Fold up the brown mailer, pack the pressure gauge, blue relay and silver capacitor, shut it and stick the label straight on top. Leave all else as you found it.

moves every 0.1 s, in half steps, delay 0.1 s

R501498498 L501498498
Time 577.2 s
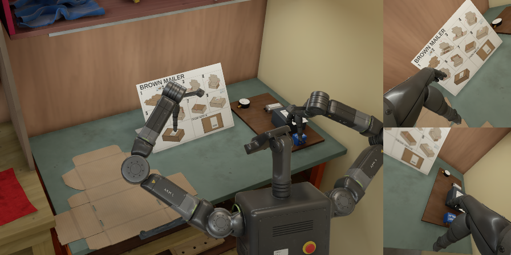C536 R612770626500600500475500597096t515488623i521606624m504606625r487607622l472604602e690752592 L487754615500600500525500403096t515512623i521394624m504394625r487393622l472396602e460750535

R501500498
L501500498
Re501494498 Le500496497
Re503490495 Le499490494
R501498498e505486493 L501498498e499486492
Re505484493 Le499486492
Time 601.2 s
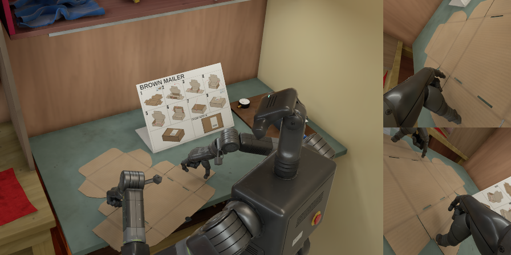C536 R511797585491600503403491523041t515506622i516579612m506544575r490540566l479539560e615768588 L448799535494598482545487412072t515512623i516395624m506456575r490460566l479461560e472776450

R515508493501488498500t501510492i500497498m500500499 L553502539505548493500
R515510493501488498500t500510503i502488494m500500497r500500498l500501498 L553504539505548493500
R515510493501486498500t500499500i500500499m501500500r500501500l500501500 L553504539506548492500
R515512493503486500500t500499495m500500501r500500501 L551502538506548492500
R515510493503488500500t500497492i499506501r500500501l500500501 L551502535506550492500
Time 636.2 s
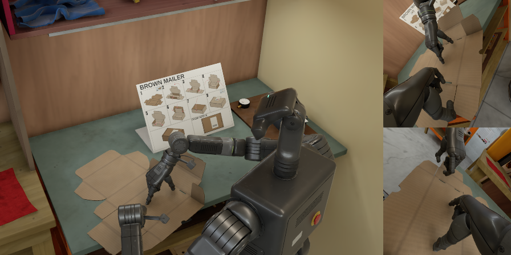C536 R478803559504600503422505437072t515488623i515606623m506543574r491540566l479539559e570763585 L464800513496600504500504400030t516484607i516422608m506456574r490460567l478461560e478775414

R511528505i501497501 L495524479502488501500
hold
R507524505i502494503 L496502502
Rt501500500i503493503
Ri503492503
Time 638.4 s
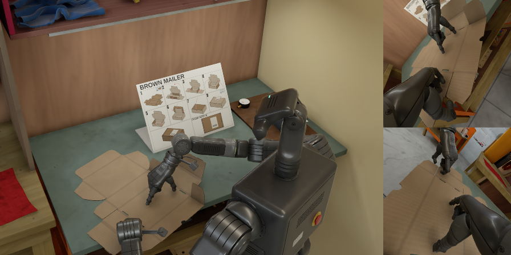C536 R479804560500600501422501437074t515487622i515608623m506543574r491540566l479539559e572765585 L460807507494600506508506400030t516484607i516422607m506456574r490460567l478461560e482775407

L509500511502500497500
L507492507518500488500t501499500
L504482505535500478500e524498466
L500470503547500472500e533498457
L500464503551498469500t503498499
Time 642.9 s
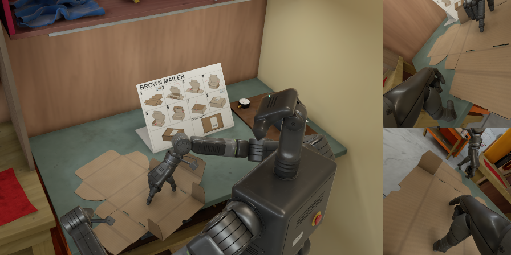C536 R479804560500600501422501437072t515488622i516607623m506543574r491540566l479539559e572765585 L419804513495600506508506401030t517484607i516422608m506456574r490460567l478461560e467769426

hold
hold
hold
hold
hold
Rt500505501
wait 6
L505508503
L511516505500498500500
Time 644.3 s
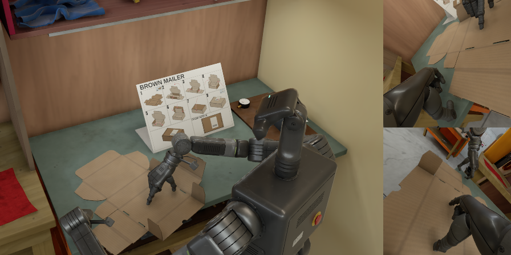C536 R479804560500600501422501437072t515489622i515607623m506543574r491540566l479539559e572765585 L418805513495600505508506400030t517484607i516422608m506456574r490460567l478461560e467769427

L515516510
L514506515
L511502515t499500500
L508500513501500498500
L504492508517500490500
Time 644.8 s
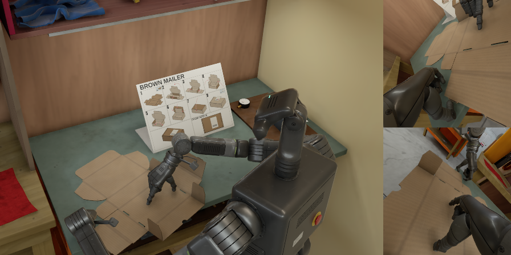C536 R479804560500600501422501437072t515489622i515607623m506543574r491540566l479539559e572765585 L421807515495600505509506401030t515484607i516422608m506456574r490460567l478461560e468770427

L502484504535500478500t502499500
L500472503548500473500
Ri502485504 L500464503551498472500
Rt501504501 L504458508542494478500t504498499
L507456515530490485500
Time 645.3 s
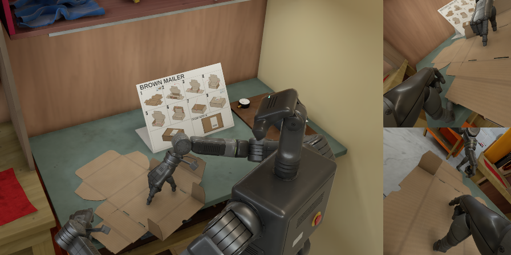C536 R479804560500600501422501437071t515489622i515606623m506543574r491540566l479539559e572765585 L422802515510594532512531406031t513485608i516422608m506456574r490460567l478461560e471773424

L514454525517488493500t505497499
L519460528509490497500t504497499i500502500
L525466530506496499500t503496499i501504500
Rt500504501 L530476533503504500500t502495500i500505500
Ri503486504 L534484536500510503500t502495500i501505500
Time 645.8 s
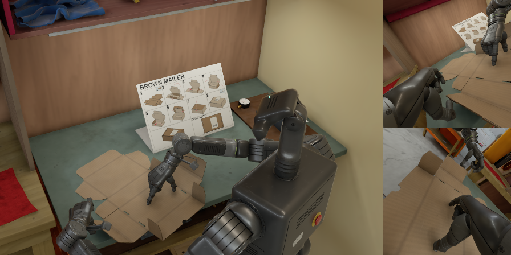C536 R479803560500600501422500437070t516489622i515605624m506543574r491540566l479539559e572765585 L424792519513588546521543412027t515482606i516424608m506456574r490460567l478461560e474775423

L535492537494514508500i501505500
L535506537482522515500i501505500
L533518533472530522500i500505500
L525524520472534522500t500501502i500505500
L515526506479534520500t500500503i500505500
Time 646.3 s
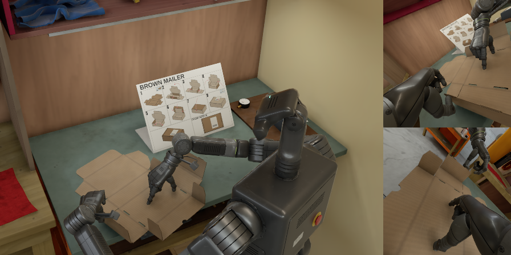C536 R479803560500600501422501437070t515489623i515605624m506543574r491540566l479539559e572765585 L432789526511593536503536407014t517474604i517432608m506456574r490460567l478461560e470772428

L507514500484534516500t500503501i501505500
L505510496486532512500i501505500
L502506497491522509500i501505500
L501504496i500505500
Rt499503500 L499502494i500505500
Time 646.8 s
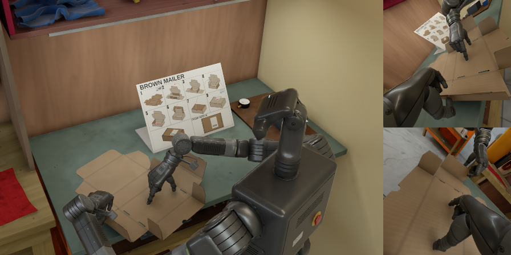C536 R479803560500600501422501437070t516489623i515605624m506543574r491540566l479539559e572765585 L434794525506598521474521406015t516478606i518439608m506456574r490460567l478461560e465768433

L499502494i500505500
L500500497i501505500
Rt498504501 L500498497498500499500i501506499
L498488499492500501500t501497499i501502498r500500499
L498476503486500502500t501489497i501507494m500500497r500500497l500500498
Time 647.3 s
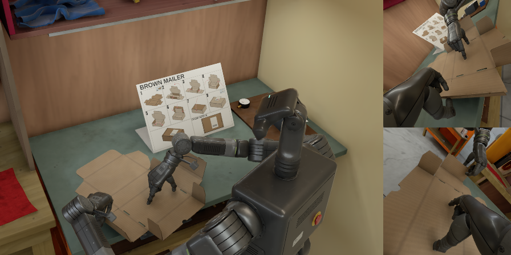C536 R479803560500600501422501437070t516489622i515605624m506543574r491540566l479539559e572765585 L434794524506598520473521406012t516479606i519447608m506457574r490460567l478461560e465768432

L505452513488500504500t502482494i503512490l501500497
L516436523t503479491i504515488m500500497r500500497
L530430541t502483492i502510493m500500497r500500497l501499497
L542436556t503478487i503516490r500500497
L550452569i504517489m500500497r500500497l500500498
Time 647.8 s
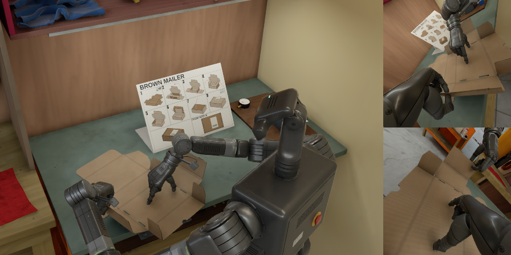C536 R479803560500600501422500438070t516489622i515605624m506543574r491540566l479539559e572765585 L436783527504599513473513405000t517469607i520453603m506455572r490460563l479460557e461763436

L551470570t504478485i504517486m500500497r500500497l500500498
L535484551i505518483m500500497l500500498
L512496525t505482489i504515487m500500498
L477510484t501494497i501506496m500501501r500500501l500500501
L454520454t500501500i500500499m500500502
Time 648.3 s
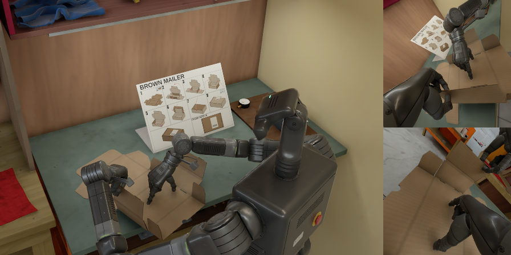C536 R479803560500600501422501438070t515489623i515605624m506543574r491540566l479539559e572765585 L446775538504599512472513405000t515468609i520452607m506455567r490460559l479460553e460762445

L447528443t500502499i500499500
L450528453t500503500i499498501
L448506481t500503500i499497502
L443484509500498500500t500505499i499493501m500500501r500500501l500500501
L444484532499492502500t501507499i499485500m500500502r500500502l501501502
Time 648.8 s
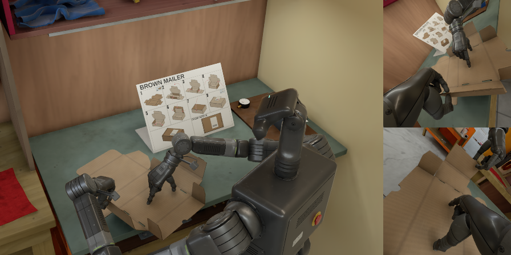C536 R479803560500600501422501438070t516489623i515605624m506543574r491540566l479539559e572765585 L435780528504599513473514405003t515471609i519451608m506455569r490460560l478460555e460762438

Rt498503500 L450506541496484502500t501510498i498481499l501501503
L452526544495478504500t499512502i497480500m500500502r500500502
L452538544495478504500t498511504i497485500m500501503r500500502l500500502
L462556537495478507500t499505502r500500502l500500502
L476572527495478507500t501500498i500496500m500501502r500500502
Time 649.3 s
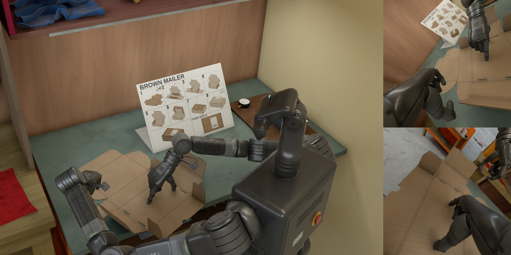C536 R479803560500600501422501438070t516489622i515605624m506543574r491540566l479539559e572765585 L422782537501599511485511402030t515486610i516426608m506455572r490460563l479461558e458758449

Ri503486503 L489578516497478505500t501497496
L494578508495478504500t501497497r500500502l500500501
Rt497503500 L498570506495478504500
L498560503495480504500
Ri503486504 L499536502498488503500
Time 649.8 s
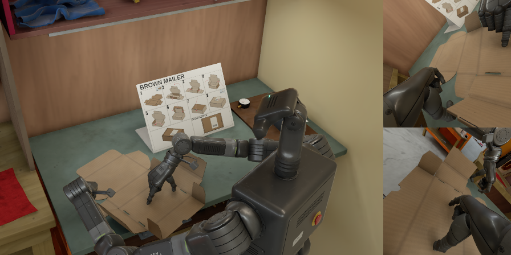C536 R479803560500600501422501438070t516489622i515605623m506543574r491540566l479539559e572765585 L418800541496600506503507400030t516484607i516422608m506456574r491460566l479461560e462764452

hold
L502502501
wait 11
L500500500
hold
hold
hold
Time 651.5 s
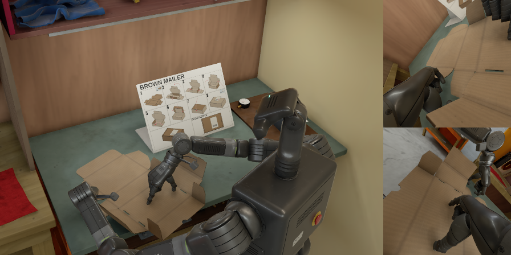C536 R479803560500600501422501438070t516489622i515605624m506543574r491540566l479539559e572765585 L418805541494600505508506401030t516484607i516422608m506456574r491460566l479461560e463766451

Rt497503501 L501508508
L506516516500502500500
L511514520
Ri502487503 L510506517
L509500511
L508498510504500498500
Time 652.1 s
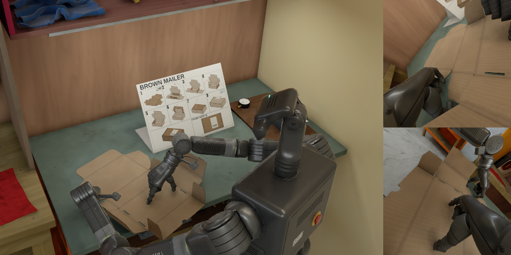C536 R479803560500600501422500438070t515489622i515605624m506543574r491540566l479539559e572765585 L419807544494600505508506400030t516484607i516422608m506456574r491460566l479461560e464766454

L507492507518500488500
L504484505535500478500
L502472501547500472500t504498499
L502464504551498469500
L504458508543494477500
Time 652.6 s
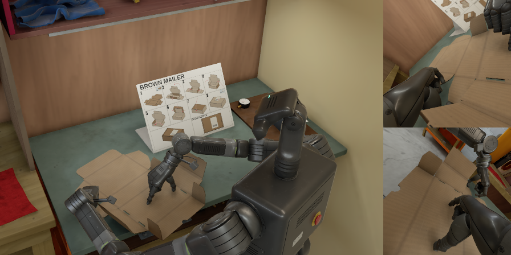C536 R479803560500600501422500438070t515489622i515604624m506543574r491540566l479539559e572765585 L420804544506597524509523403031t513485608i516422608m506456574r491460566l479461560e466769451

L510458514529490486500t505498499
L515458520517488493500t505498499
L521460527508488496500
L524470532504490498500
Ri504487503 L528476534501492498500t503501500
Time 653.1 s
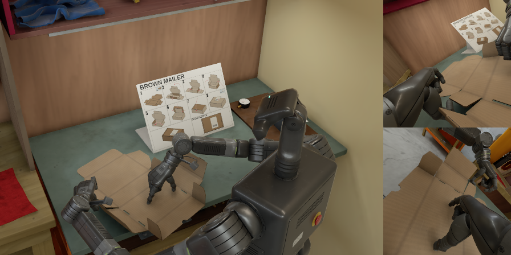C536 R479803560500600501422500438069t515489623i515604624m506543574r491540566l479539559e572765585 L422793547514588546519543412028t516482606i516422608m506456574r491460566l479461560e469773448

L528484537497492500500
Rt498503500 L530492541491492503500t502502500
L531504543484488509500t501503501
L531514546479486512500t500503501
L528524547478484514500t498504501
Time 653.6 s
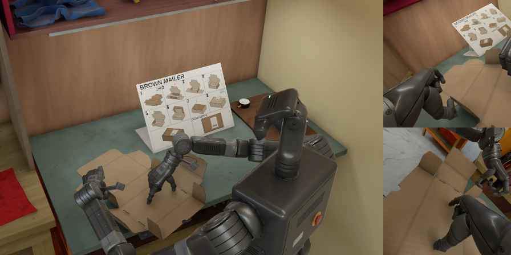C536 R479803560500600501422500438069t515490622i515605624m506543574r491540566l479539559e572765585 L428788555509590542525539411027t519482606i516422608m506456574r491460566l479461560e469772451

L526518547484486513500
L525524542490490508500t498501500
L528528537
L524534532499498502500
L522540525t499499499
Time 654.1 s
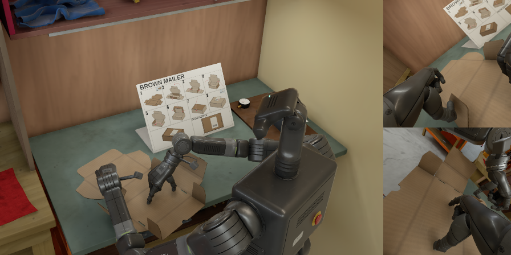C536 R479803560500600501422501438069t515490622i515605624m506543574r491540566l479539559e572765585 L435795565498595531531530410031t516485607i516422608m506456574r491460566l479461560e472774459

L516542519
L510538514
L506524509
L500508503
L495482494
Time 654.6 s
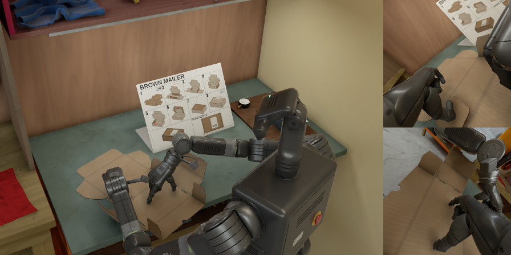C536 R479803560500600501422501438069t515490622i515605624m506543574r491540566l479539559e572765585 L438803570497595531531531410029t515484607i516422608m506456574r491460566l479461560e476776462

L485452482t501501500
L468432463t501501500
L455434446
L442448433
L443458431498502499500
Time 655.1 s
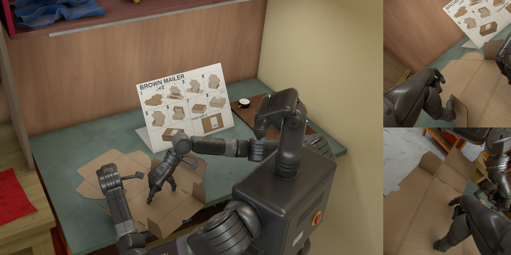C536 R479803560500600501422501438069t515490622i516605624m506543574r491540566l479539559e572765585 L433792563497595531531531410030t516484607i516422608m506456574r491460566l479461560e471773458

L471462448492514501500
L505460469484526501500
Ri502487504 L525460481479532502500
L528462485479532502500
L519476491484522501500
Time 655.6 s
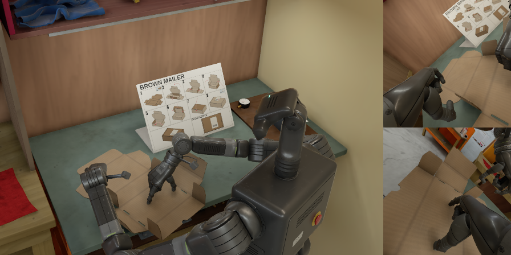C536 R479803560500600501422500438069t515490622i516605624m506543574r491540566l479539559e572765585 L429782552500597523518523404030t516484607i516422608m506456574r491460566l479461560e464766452

hold
L503500500
hold
hold
Rt499502500i503487503
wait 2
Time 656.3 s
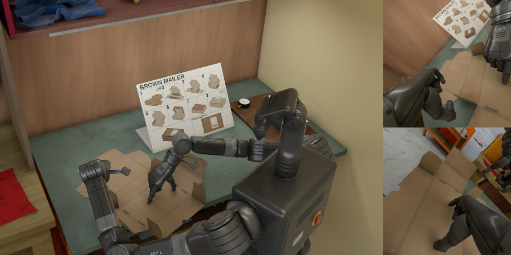C536 R479803560500600501422501438069t515490622i515604624m506543574r491540566l479539559e572765585 L431779550501599516508516402030t516484607i516422608m506456574r491460566l479461560e462763453

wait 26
Lt500500501i499500501
Lt501503506i499495508
Lt501511514i498485515
Lt500520515i499477514
Lt496524509i500483507
Lt500516503i501492502
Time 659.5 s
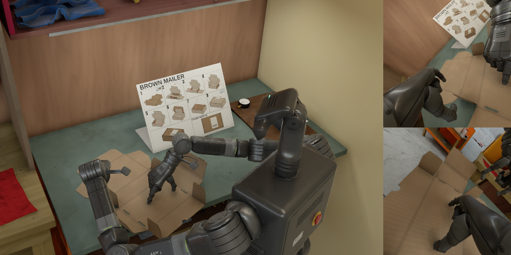C536 R479803560500600501422500438069t515490622i515604624m506543574r491540566l479539559e572765585 L431779550501599516508516402049t517495620i514405623m506456574r491460566l479461560e462763453

Lt500507500i501496499
Lt501503500
hold
Lt499501500i500499500
L504498498500502503500t499492501i500510502
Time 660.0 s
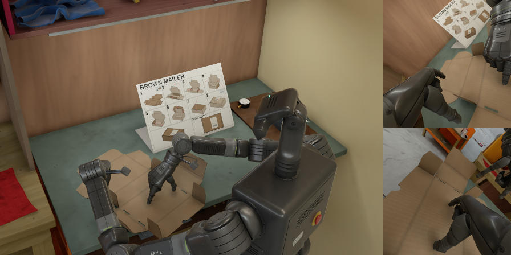C536 R479803560500600501422500438069t515490622i515604624m506543574r491540566l479539559e572765585 L431779550501599516508516402071t516512623i515395623m506456574r491460566l479461560e462763453

L521490490501508508500t500487501i500517502
L537484482502514514500t500489501i500516501
L546480476501518516500t500489500i500512500
L550480474500518517500t500488500i500512500
L554480472500518517500t500488500i500513500
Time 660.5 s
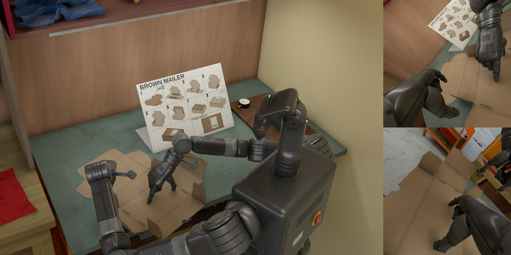C536 R479803560500600501422500438069t515490622i515604624m506543574r491540566l479539559e572765585 L437777547495598518499518402049t515499625i515413625m506456574r491460566l479461560e462764448

L556482468500518517500t500488500i500512500
L557484464501518516500t500489500i500512500
L560488459501518516500t500491500i500505500
L560494452501518516500t500491500i500505500
L563498449500518517500t500499499i500505499r500500499
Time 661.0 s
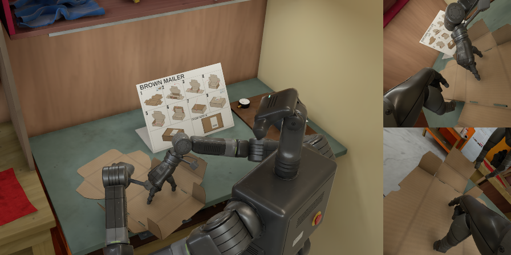C536 R479803560500600501422500438069t515490622i515604624m506543574r491540566l479539559e572765585 L450773538483596521481518403022t515481625i515431625m506456574r491460566l479461560e463765438

L563500449500518517500t500501500i500501500
L563502449501518516500t500497500i500501500
L561508448501518516500t501491499i501507499m500500499l500500499
L559516446501516516500t500499500i499500500m499500500
L554522450500514514500t500499500i500498500m500500501r500500501l501500500
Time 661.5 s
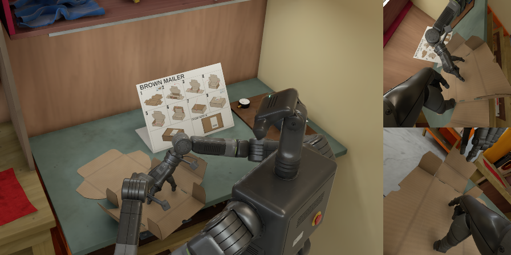C536 R479803560500600501422500438069t515490622i515604624m506543574r491540566l479539559e572765585 L466773525472592526464515408015t515475624i516434625m506456574r491460566l479461560e465766423

L548526453499512512500m500500501l500500501
L541532458501508506500i500498500
L534538465t500497500i500503500
L524546476t500495500
Rt500502500 L515552486i500504500
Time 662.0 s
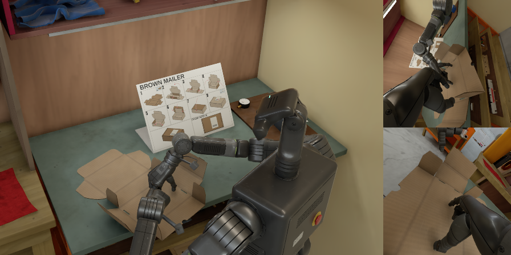C536 R479803560500600501422500438069t515490622i515604624m506543574r491540566l479539559e572765585 L477780513467590529456513411014t516474624i516433625m506456575r491460566l478461560e471764407

Rt500502501 L506554495t500496500i500504500
L500548500t500496500i500504500
L498528503i500504500
Lt499496500i500504500
Lt499496500i500504500
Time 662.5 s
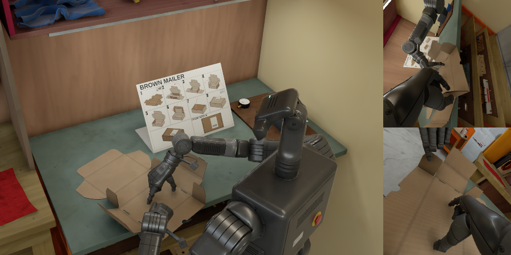C536 R479803560500600501422500438069t515490622i515604624m506543574r491540566l479539559e572765585 L479791511467590529456513411004t516467624i516439625m506456575r491460566l478461560e476766402

L499500502t499496500i500504500
Lt500496500i501505500
Lt500496500i500505500
Rt501503500 Lt500496500i500505500
Lt500498499i500503499
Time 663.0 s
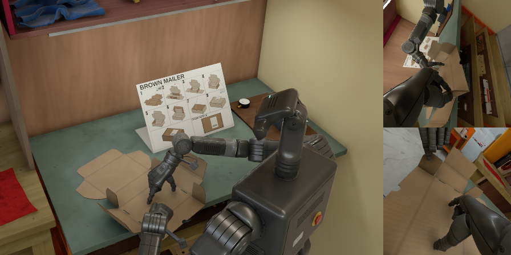C536 R479803560500600501422500438069t515490623i515604624m506543574r491540566l479539559e572765585 L479791511467590529456513411000t515462624i516445626m506456575r491460566l478461560e476766402

Lt501489496i502512495m500500498r499499498l501500498
Rt501503501 Lt503479491i504520490m500500497r500500497l501500497
Lt504473488i504521488m500500497
L497498505495500497500m500500497r500500497l501500497
L485488514484500481500t504473488i505524488m500500497r500500497
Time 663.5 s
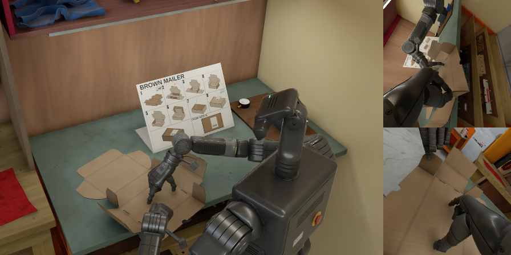C536 R479803560500600501422500437069t515490622i515604624m506543574r491540566l479539559e572765585 L479791511467590529456513411000t514461624i517449625m506456572r490460564l479461558e476766402

L475480522473500469500t504474489m500500497r500500497l501500498
L468478529466500462500t504475489m500500497r500500497l500500498e450500589
L464482534464500458500
L460486536465500459500m500500497r500500497l500500498
L458492536468500463500
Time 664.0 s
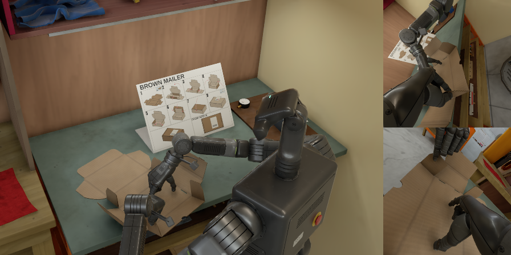C536 R479803560500600501422501438069t515490623i515604624m506543574r491540566l479539559e572765585 L475788515490599509457504410000t515460624i517449625m506456568r491460560l479461554e467766418

Rt501502500 L458500536473500469500m500500497r499499498l500499498
L460506536478500475500
L464512531486500485500
L466518528493500493500m500499498r500499499l500499499
L468522524
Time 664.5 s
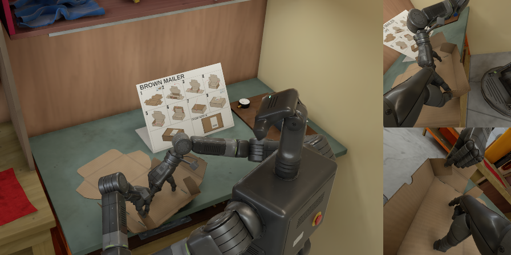C536 R479803560500600501422501437069t515490622i515604624m506543574r491540566l479539559e572765585 L467787522515598488457495410000t515460624i517449625m506456564r490459557l479460552e461764437

L471526524
L474530523499498502500r500498499l500499499
L476534520
L480534515
L485532511
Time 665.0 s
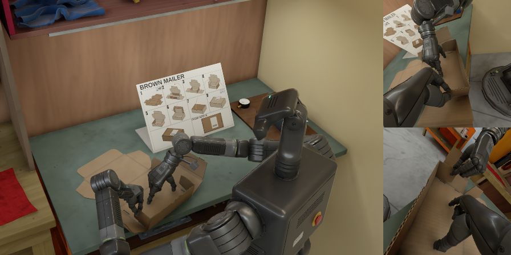C536 R479803560500600501422501437069t515490622i515605624m506543574r491540566l479539559e572765585 L461791528517598486457495410000t514460624i517449625m506455563r490457556l478458551e461764443

Rt501502500 L490524508
L498510499502500504500t504483493i503516493
L512488486506500509500t501496499i501504499
Ri504487504 L522466479509498511500t500501500i500499500
L518446485509496511500t500501500i500499500
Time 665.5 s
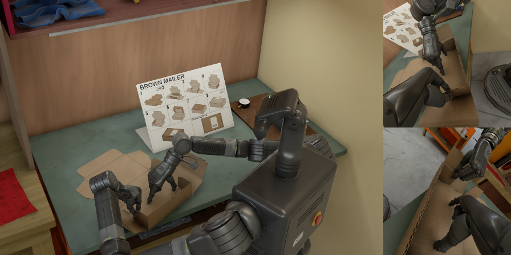C536 R479803560500600501422500437069t516490622i515605624m506543574r491540566l479539559e572765585 L460793528514598488457495410000t514461624i517448625m506455562r490457556l478458550e461764443

L505434496508492510500t500501500i500498500
Ri503487503 L498426506504490508500t499501499i499498499
L498436506504490505500t500506500i499492500m500500502r500501502l500501501
L499460504t500512500i498486500m500503504r500503503l501502505
L499486502t501509500m500501507r500502506l500501504
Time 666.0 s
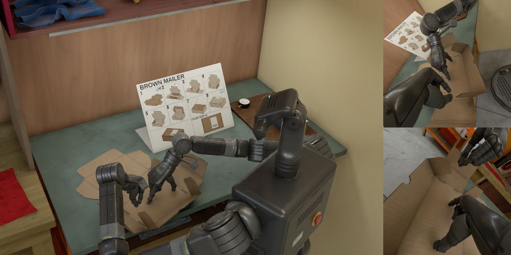C536 R479803560500600501422500437069t516490622i516604624m506543574r491540566l479539559e572765585 L462778527507600494463497407000t514464624i516445625m506455563r490457556l478458551e459760440

Lm500500504r500501504l501502504
Lm500500503l500501504
Lt501501500m500499504r500499504l501501504
Ri502487503
Lm500499503r500500502
